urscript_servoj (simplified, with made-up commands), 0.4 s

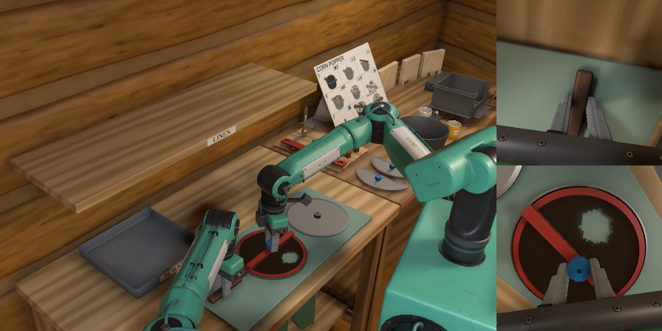R joints 102 46 -109 113 -86 78 -163, 533 -208 53, 0 0 -100, -74 67 0, 30. L joints 83 17 -88 92 83 -90 -26, 575 -8 31, 0 0 -100, 98 -20 0, 21. Torso joints 526. Base. Camera 47 826 1010, 41 -75 -52, -87 -49 1
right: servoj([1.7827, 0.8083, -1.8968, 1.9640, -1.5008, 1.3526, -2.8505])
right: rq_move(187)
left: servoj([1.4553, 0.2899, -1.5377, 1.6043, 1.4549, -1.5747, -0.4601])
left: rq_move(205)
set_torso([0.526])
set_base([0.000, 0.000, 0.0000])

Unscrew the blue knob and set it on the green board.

right: servoj([1.7937, 0.8046, -1.9139, 1.9633, -1.4972, 1.3399, -2.3146])
right: rq_move(152)
left: servoj([1.4519, 0.2910, -1.5382, 1.6032, 1.4532, -1.5707, -0.4590])
left: rq_move(227)
set_torso([0.527])
